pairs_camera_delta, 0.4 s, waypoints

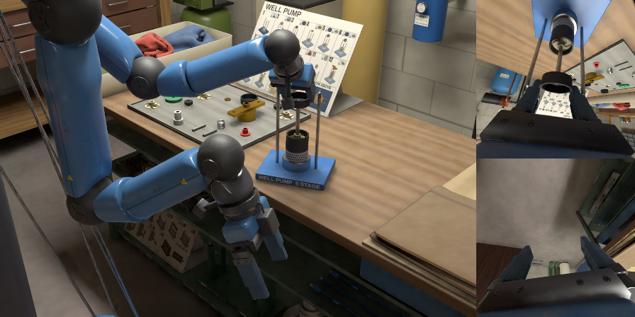R 52 193 1005, 36 87 34, 35 -46 81, 94. L 147 -158 1439, 25 34 91, -94 -15 31, 57. Base. Camera 794, -2 -87 -49

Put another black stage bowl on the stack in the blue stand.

R: position x=+0 y=+0 z=+0 | L: position x=+1 y=+60 z=+34 grip=-4 | base forward=+0 left=+0 turn_left=+0.0
